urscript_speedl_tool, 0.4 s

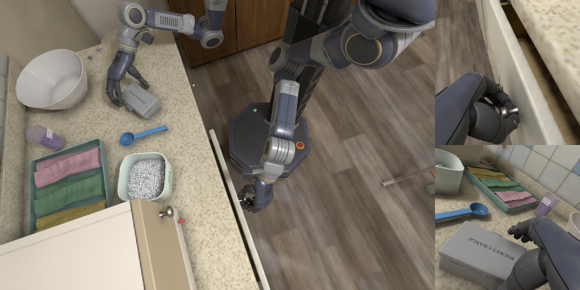R -357 605 431, 5 94 -34, -65 -23 -72, 96, tips 15 -12 123, 21 106 124, 4 106 125, -13 107 122, -28 104 102. L 1 761 93, -61 79 2, -30 -26 92, 9, tips 20 -38 122, 19 -59 124, 4 -64 125, -12 -58 122, -28 -60 109. Camera 818, -10 93 36, 99 11 0

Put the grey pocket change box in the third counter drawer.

speedl(in_tool([-0.004, -0.005, 0.017, 0.00, 0.00, 0.00]), a=5) # right
rq_move(20) # right
set_thumb([0.000, 0.020, 0.003]) # right
set_index([0.000, -0.021, 0.003]) # right
set_middle([0.000, -0.019, 0.000]) # right
set_ring([0.000, -0.020, 0.000]) # right
set_little([0.000, -0.013, 0.007]) # right
speedl(in_tool([-0.023, 0.000, -0.016, 0.00, 0.00, 0.00]), a=5) # left
rq_move(255) # left
set_thumb([0.000, 0.000, 0.000]) # left
set_index([0.000, 0.003, 0.000]) # left
set_middle([0.000, 0.002, 0.001]) # left
set_ring([0.000, 0.004, 0.000]) # left
set_little([0.000, 0.002, 0.000]) # left
